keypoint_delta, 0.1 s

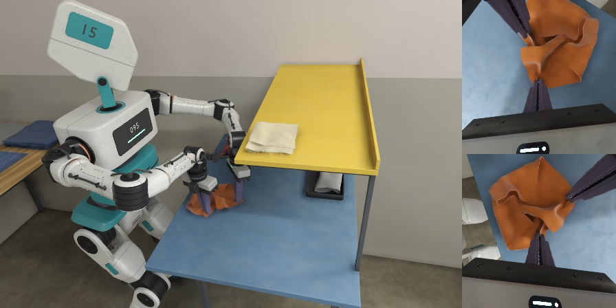R -164 825 960, 5 100 8, 81 1 -59, 3. L -44 826 1017, -8 100 -3, -33 0 94, 2. Base. Camera 841, -4 52 85, 100 9 0

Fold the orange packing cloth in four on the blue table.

R498492500500500502506500495 L500492501502500496500500504 B500500500
